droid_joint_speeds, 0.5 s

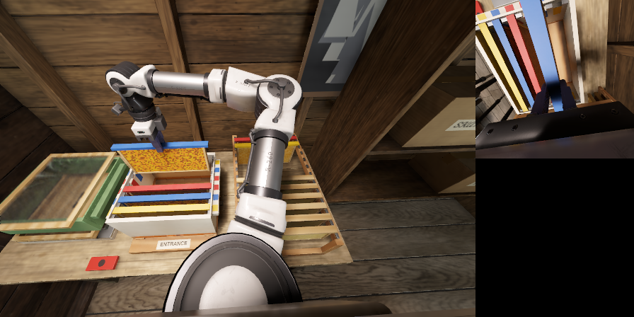R joints 24 110 -84 103 -69 91 -10, 657 242 342, 0 0 -100, 100 -1 0, 21. Torso joints 682. Base. Camera 248 -4 731, 65 -4 -76, -5 -100 0

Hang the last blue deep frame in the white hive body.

[-0.02, -0.23, -0.32, 0.14, -0.31, -0.28, 0.10, 1.00, 0.000, 0.000, 0.000, 0.000]
